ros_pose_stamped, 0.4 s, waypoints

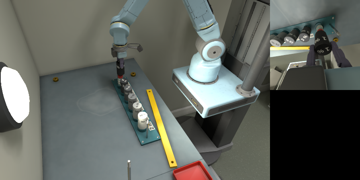R 473 -117 167, 1 0 -100, 0 -100 0, 39. Camera 710 698 736, -27 -71 -65, -94 35 0
pose: {position: {x: 0.4734, y: -0.1174, z: 0.1674}, orientation: {x: 1.000, y: -0.001, z: 0.005, w: 0.000}}
gripper: {position: 0.0385}

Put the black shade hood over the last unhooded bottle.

pose: {position: {x: 0.4735, y: -0.1191, z: 0.1514}, orientation: {x: 1.000, y: -0.001, z: 0.005, w: 0.000}}
gripper: {position: 0.0348}
